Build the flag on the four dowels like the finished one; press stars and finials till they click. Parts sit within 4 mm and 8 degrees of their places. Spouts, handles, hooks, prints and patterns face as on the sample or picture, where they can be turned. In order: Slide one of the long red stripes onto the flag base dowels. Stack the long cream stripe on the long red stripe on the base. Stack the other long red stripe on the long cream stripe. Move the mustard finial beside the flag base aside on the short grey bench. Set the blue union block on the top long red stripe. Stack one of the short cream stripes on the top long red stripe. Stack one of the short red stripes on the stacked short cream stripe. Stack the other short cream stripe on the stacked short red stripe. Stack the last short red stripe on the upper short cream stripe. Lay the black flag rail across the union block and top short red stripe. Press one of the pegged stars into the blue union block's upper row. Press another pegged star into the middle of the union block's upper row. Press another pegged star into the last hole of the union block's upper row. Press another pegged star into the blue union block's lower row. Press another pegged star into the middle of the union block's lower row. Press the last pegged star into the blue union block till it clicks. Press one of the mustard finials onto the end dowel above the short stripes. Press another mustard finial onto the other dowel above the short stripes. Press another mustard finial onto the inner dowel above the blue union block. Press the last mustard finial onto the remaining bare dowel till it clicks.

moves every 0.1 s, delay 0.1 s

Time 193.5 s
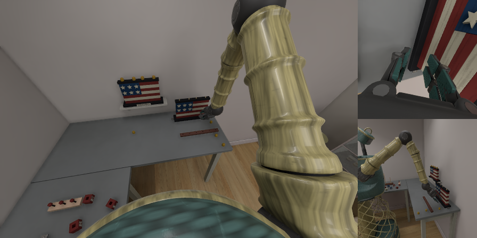C544 R552663429489580559486440579041e550504353 E488544

R519504498482500496500
R519504499482500496500
R518504499482500497500
R517504499482500497500
R517505498482500497500
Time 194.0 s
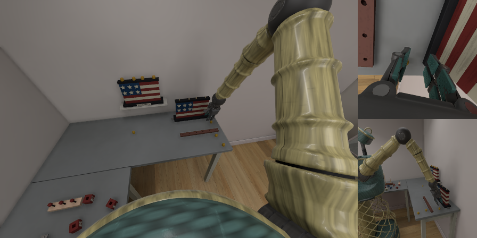C544 R561665429495594533484467593041e576506351 E488544

R513507498482499497500
R510507499484499497500
R506506499488500498500
R502505499492500499500
R500502498
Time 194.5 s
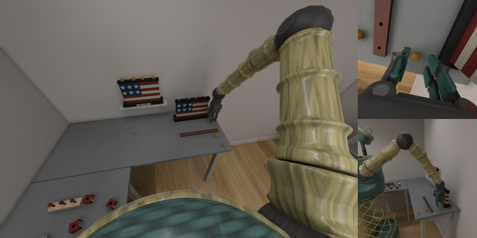C544 R568668428499600503482497598041e588516354 E488544

R500500499
hold
hold
R500504500
R501509500
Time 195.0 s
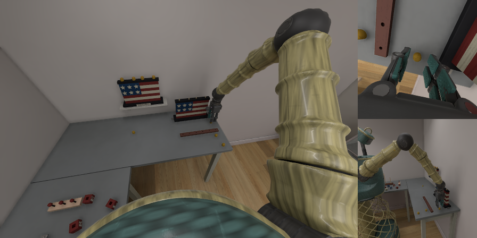C544 R568669428500600500482500598041e588517355 E488544

R501514500
R500517500
R499515500
R499510500
R500505499
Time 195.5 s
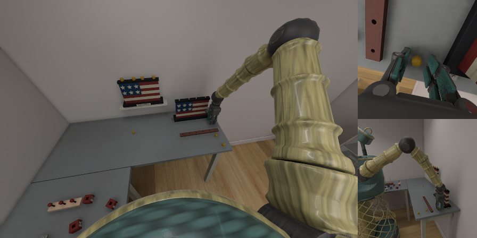C544 R568677428500600500482500598041e588522358 E488544

hold
hold
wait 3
R499498500
hold
hold
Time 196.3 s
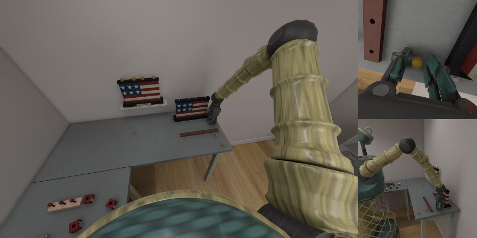C544 R568677428500600500482500598041e588523358 E488544

hold
R500500500500501500460
hold
hold
hold
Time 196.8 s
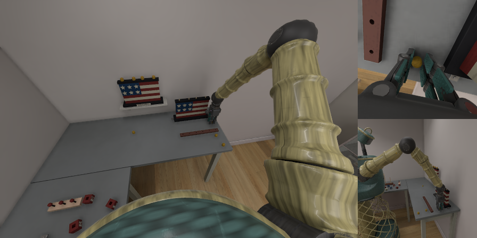C544 R568677428500600500483500598018e588523358 E488544

hold
hold
R499496499
R499489499
R498478501
R496466503
